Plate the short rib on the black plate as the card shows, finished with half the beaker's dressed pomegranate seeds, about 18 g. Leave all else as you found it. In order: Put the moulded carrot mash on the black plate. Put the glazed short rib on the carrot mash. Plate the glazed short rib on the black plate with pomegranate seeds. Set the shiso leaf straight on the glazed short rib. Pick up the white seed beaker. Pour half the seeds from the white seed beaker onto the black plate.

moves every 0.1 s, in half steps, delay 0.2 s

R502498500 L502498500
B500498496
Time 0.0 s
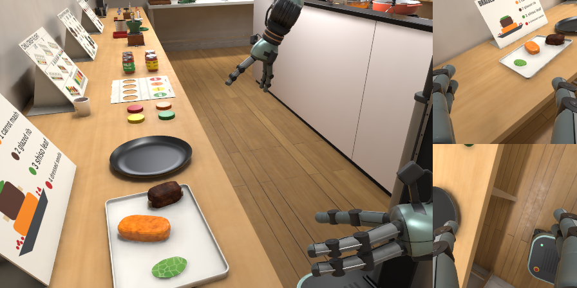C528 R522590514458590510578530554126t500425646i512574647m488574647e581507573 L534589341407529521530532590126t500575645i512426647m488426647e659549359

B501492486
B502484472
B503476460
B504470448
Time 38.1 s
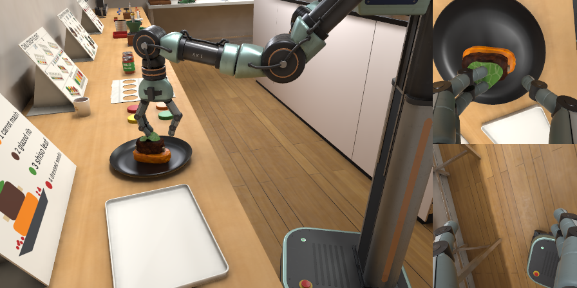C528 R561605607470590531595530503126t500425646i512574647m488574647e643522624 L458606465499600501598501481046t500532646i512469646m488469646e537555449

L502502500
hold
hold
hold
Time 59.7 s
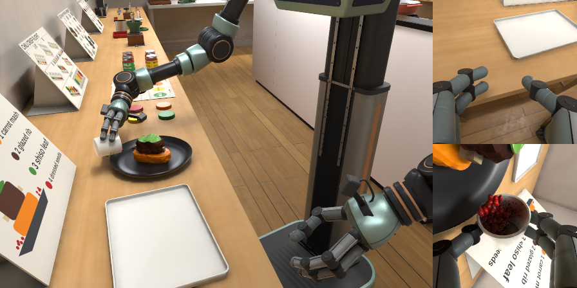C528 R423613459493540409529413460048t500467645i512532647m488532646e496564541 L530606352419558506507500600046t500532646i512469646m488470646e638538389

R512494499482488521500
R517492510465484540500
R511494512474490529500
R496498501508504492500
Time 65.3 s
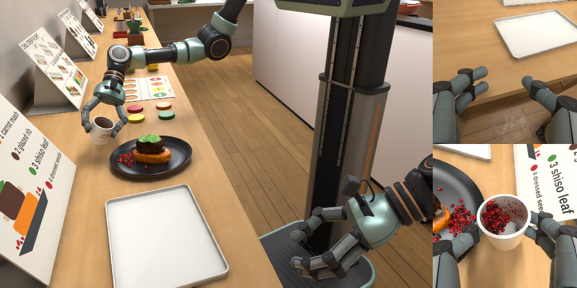C528 R417607469489564424413457477048t500467645i512532647m488532646e496564548 L531606352418558506507500600046t500532646i512469646m488470646e638538389

R462498579486548495500
R463500577487548497500
R463500577487550497500
R465500575487548497500
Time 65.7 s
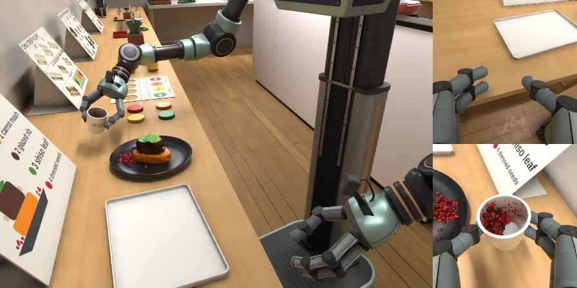C528 R408606487465559427407467517048t500467645i512532647m488532646e501564562 L531606352418558506507500600046t500532646i512469646m488470646e638538389

R465500575489550497500
R466502572489550497500
R466500570487548497500
R464500571487550497500
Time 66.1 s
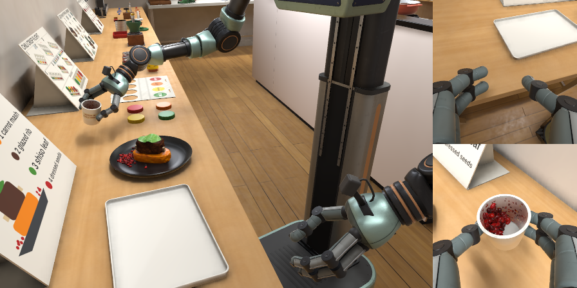C528 R399606504441554439420473553048t500467645i512532647m488532646e505563572 L531606352418558506507500600046t500532646i512469646m488470646e638539389

R464500571489550497500
R462500573487550497500
R462498573487550497500
R462498573488550495500
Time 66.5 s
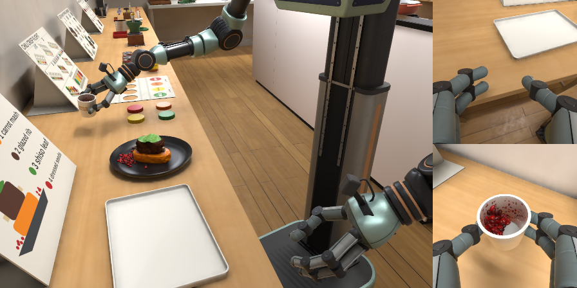C528 R391607520424551460445481581048t500467645i512532647m488532646e507562575 L531606352418558506507500600046t500532646i512469646m488470646e638539390

R461500576488550495500
R459500576489550497500
R460502572489546497500
R465510566489540497500
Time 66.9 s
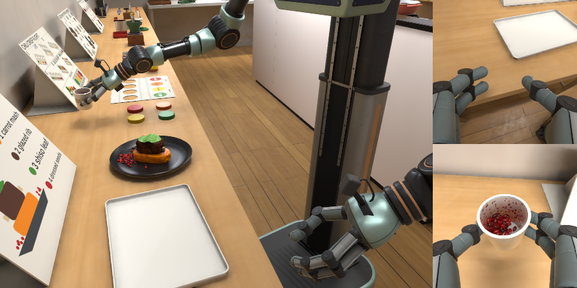C528 R382607537415551485477491597048t500467645i512532647m488532646e504561575 L531606352418558506507500600046t500532646i512469646m488470646e638539390

R471520557491534498500
R481536538496524499500
R491548523498514499500
R499544511
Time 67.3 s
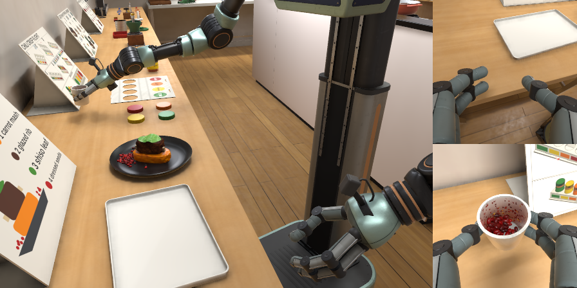C528 R374610552415552506507499600048t500467645i512532647m488532646e498560570 L530606352419558506507500600046t500532646i512469646m488470646e638539389

R500532502
R502524501
R502520501
hold
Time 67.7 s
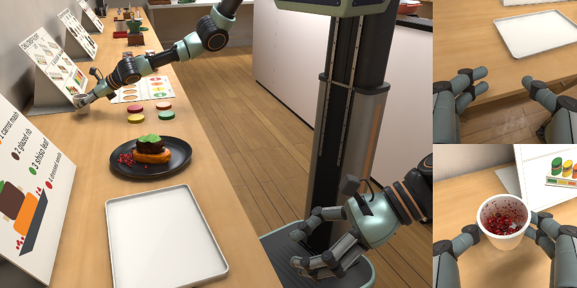C528 R372619555416553511513500599048t500467645i512532647m488532646e494560564 L530606352419558506507500600046t500532646i512469646m488470646e638538389

hold
R502498501
hold
Rt500511498i500491499m500492499
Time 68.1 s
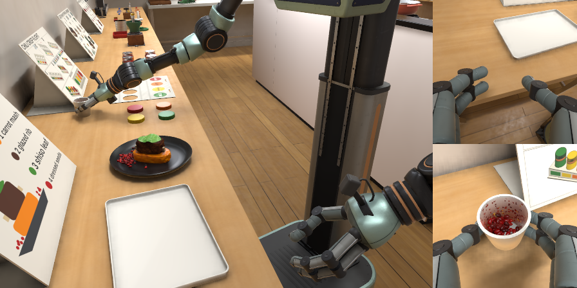C528 R372622555416553511513500599048t500467645i512532647m488532646e493560562 L531606352419558506507500600046t500532646i512469646m488470646e638538389

Rt500504500i500497500m500497500
Rt500499500i500501500m500501500
Rt500498500i500502500m500502500
Rt500497500i500503500m500503500
Rt500496500i500504500m500504500
Rt500491500i500509500m500509500
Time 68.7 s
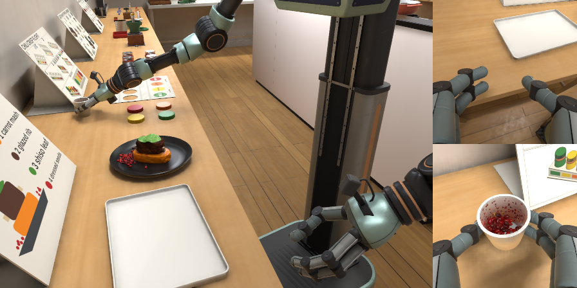C528 R372622555416553511513500599052t500465646i512534647m488534647e493560562 L531606352418558506507500600046t500532646i512469646m488470646e638539389

hold
hold
hold
hold
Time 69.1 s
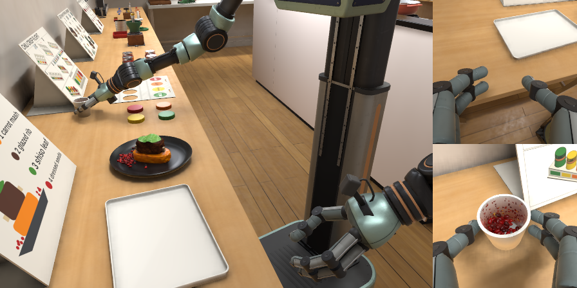C528 R372622555416553511513500599068t500457646i512542647m488541647e493560562 L531606352418558506507500600046t500532646i512469646m488470646e638539389

hold
R512488499
R524476498
R538464497
R549454496
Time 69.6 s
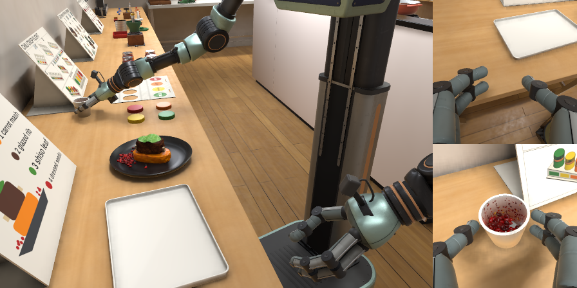C528 R373621554416553511513500599070t500456646i512543647m488543647e495560563 L530606352419558506507500600046t500532646i512469646m488470646e638539389

R558448494
R562448493
R560452491
R554460493
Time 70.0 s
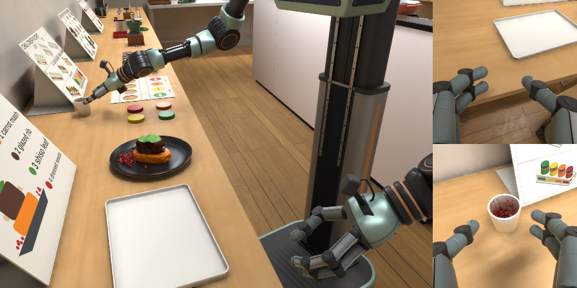C528 R385611553416553511513500599070t500456646i512543647m488543647e504561574 L531606352418558506507500600046t500532646i512469646m488470646e638538389

R540472496
R528480497
R512490499
hold
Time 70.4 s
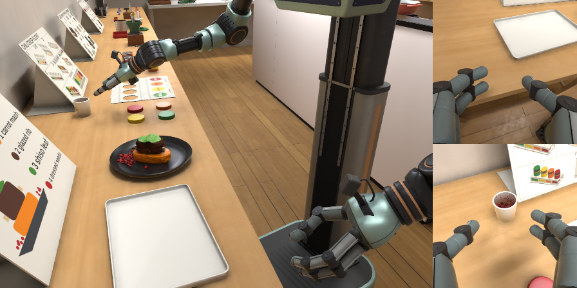C528 R395603551416553511513500599070t500456646i512543647m488543647e512559584 L531606352418558506507500600046t500532646i512469646m488470646e638539390

hold
hold
R502498501
hold
hold
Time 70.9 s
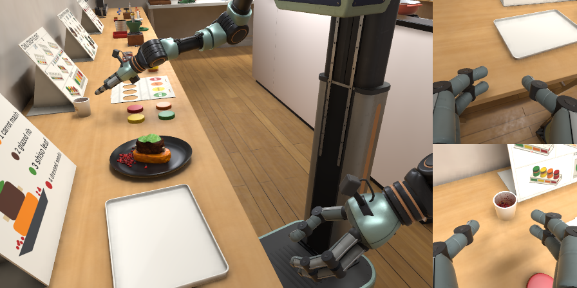C528 R396603551416553511513500599070t500456646i512543647m488543647e513559585 L530606352418558506507500600046t500532646i512469646m488470646e638539390

hold
hold
hold
hold
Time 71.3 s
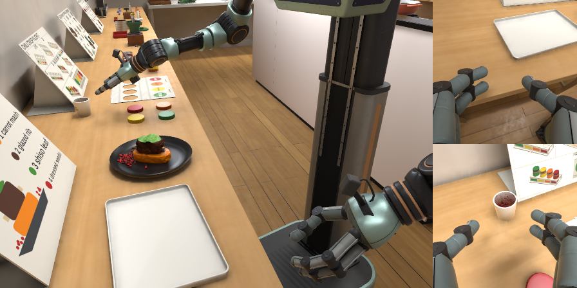C528 R396603551416553511513500599070t500456646i512543647m488543647e513559585 L531606352418558506507500600046t500532646i512469646m488470646e638539390

hold
hold
hold
hold
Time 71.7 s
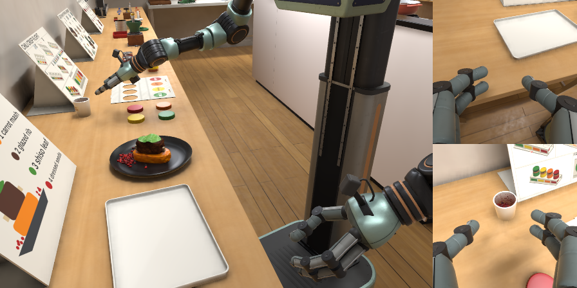C528 R396603551416553511513500599070t500456646i512543647m488543647e513559585 L531606352418558506507500600046t500532646i512469646m488470646e638539390

done
